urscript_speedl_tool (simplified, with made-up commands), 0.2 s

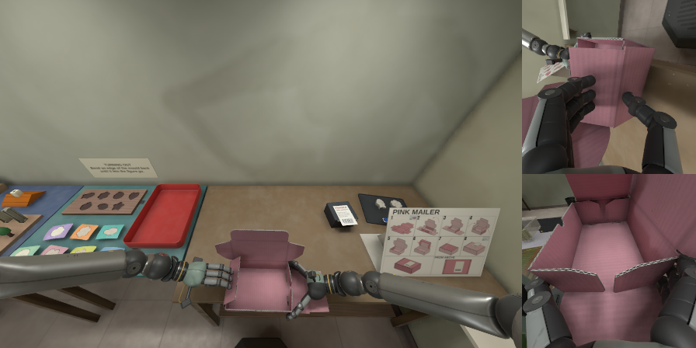R 97 766 216, -92 38 7, 7 -2 100, 126, tips 0 -93 133, 23 90 136, 0 87 138, -23 83 141. L -131 711 215, 85 53 -3, -53 85 1, 39, tips 0 29 145, 23 -28 146, 0 -28 146, -23 -29 147. Base. Head 0 41. Camera 801, 0 66 75, 100 0 0

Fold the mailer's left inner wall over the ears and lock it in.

right: speedl(in_tool([0.000, 0.000, 0.000, 0.00, 0.00, 0.00]), a=5)
right: rq_move(0)
right: set_thumb([0.000, 0.037, 0.019])
right: set_index([0.000, -0.015, 0.010])
right: set_middle([0.000, -0.025, 0.015])
right: set_ring([0.000, -0.025, 0.011])
left: speedl(in_tool([0.001, -0.001, -0.003, -0.04, 0.00, 0.00]), a=5)
left: rq_move(176)
left: set_thumb([0.000, 0.000, 0.000])
left: set_index([0.000, 0.000, 0.000])
left: set_middle([0.000, 0.000, 0.000])
left: set_ring([0.000, 0.000, 0.000])
set_base([0.000, 0.000, 0.00])
set_head([0.00, 0.00])
